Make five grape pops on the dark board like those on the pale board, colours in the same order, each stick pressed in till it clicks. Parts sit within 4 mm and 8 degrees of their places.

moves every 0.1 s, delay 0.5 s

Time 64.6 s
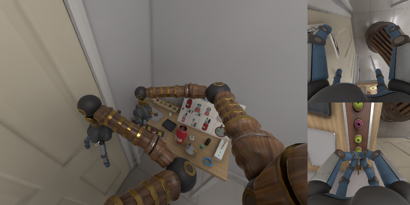C544 R478682393499600499403499474023t500478679i520500678m500522678r479501678e575587360 L437648331500600500599500517195t500610679i610500679m500390679r390500679e520618283

R536472485
R546477483
R549481482499501499500
R548484481499501499500e544489482
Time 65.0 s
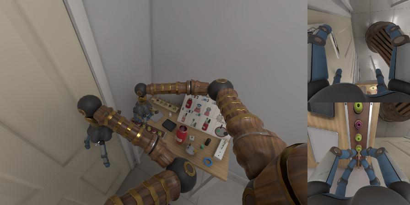C544 R480672392499600500403499474030t500475678i525500679m500525679r475500679e578582361 L437648331500600500599500517195t500610679i610500679m500390679r390500679e520618283

R548485481e545487479
R549487481499501499500e545488476
R549489480e544493473
R550489481e544492470
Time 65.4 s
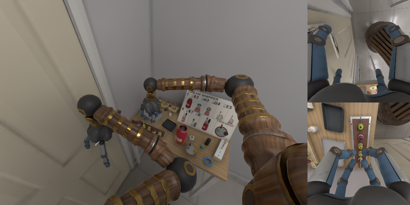C544 R498662385499600500403499476030t500475678i525500679m500525679r475500679e597576355 L437647331500600500599500517195t500610679i610500679m500390679r390500679e520618284

R550491481500501500500e543493467
R550493481e540492464
R550494481499501499500
R550497480499501499500
